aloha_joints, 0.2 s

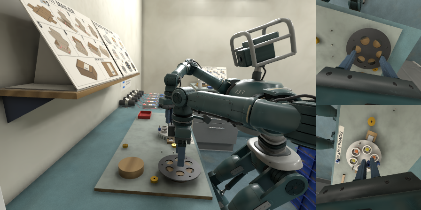R joints 119 7 -111 87 -60 76 -52, 436 25 105, 1 0 -100, 84 55 1, 12. L joints 120 68 -113 114 -78 90 -136, 401 318 83, 0 0 -100, -1 100 0, 70. Torso joints 251. Base. Camera 455 828 392, 5 -97 -25, -100 -6 3
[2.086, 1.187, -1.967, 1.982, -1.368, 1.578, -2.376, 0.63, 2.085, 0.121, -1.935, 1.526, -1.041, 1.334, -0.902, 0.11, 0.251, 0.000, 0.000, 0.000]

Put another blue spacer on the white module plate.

[2.086, 1.187, -1.968, 1.982, -1.368, 1.577, -2.376, 0.63, 2.119, 0.063, -1.921, 1.573, -1.012, 1.303, -0.778, 0.08, 0.252, 0.000, 0.000, 0.000]
